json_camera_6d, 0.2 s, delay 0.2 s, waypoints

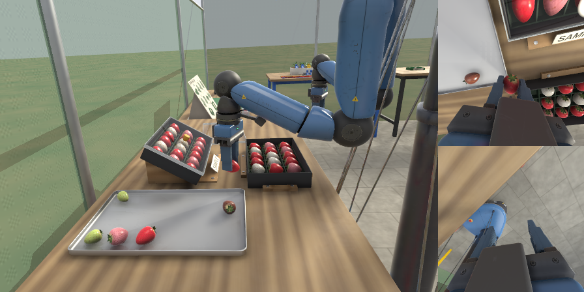R 448 -145 1325, 6 94 33, 55 -31 78, 71. L 32 51 842, 4 94 33, 44 -32 84, 32. Base. Camera 421, -5 -94 -34
{"right": {"position": [0.448, -0.145, 1.325], "rotation": [-0.833, -0.141, 0.534, 0.550, -0.308, 0.776], "gripper": 0.071}, "left": {"position": [0.032, 0.051, 0.842], "rotation": [-0.897, -0.111, 0.427, 0.439, -0.316, 0.841], "gripper": 0.032}, "base": [0.000, 0.000, 0.000]}

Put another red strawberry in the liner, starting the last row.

{"right": {"position": [0.448, -0.145, 1.325], "rotation": [-0.841, -0.139, 0.523, 0.539, -0.309, 0.784], "gripper": 0.071}, "left": {"position": [0.109, 0.042, 0.880], "rotation": [-0.994, 0.011, 0.110, 0.100, -0.342, 0.934], "gripper": 0.030}, "base": [0.000, 0.000, 0.000]}
